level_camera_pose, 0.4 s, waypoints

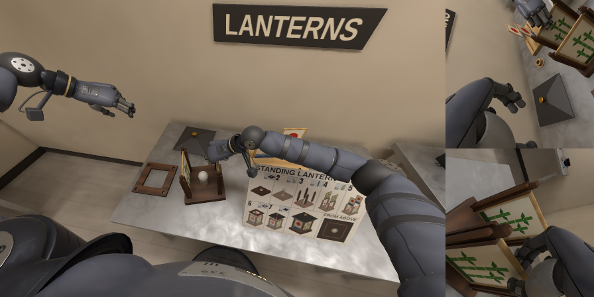R -23 508 359, -8 90 43, -98 1 -20, 15, tips 14 32 125, 23 61 125, 6 61 125, -10 40 66, -21 39 59. L -367 334 437, -3 91 42, -100 0 -9, 50, tips 15 -14 124, 23 -80 125, 6 -79 125, -10 -40 66, -21 -39 60. Base. Head 12 50. Camera 705, 0 77 64, 100 0 0
R494627340492590543402501480015t500500500i500500500m500500500r500500500l500500500 L408583359497591542400500491050t500500500i500500500m500500500r500500500l500500500 B500500500 E500500

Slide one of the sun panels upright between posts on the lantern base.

R495619340495591541401502484029t501493499i500507500m500507500r500500501l500500499 Lr500500499 E499500
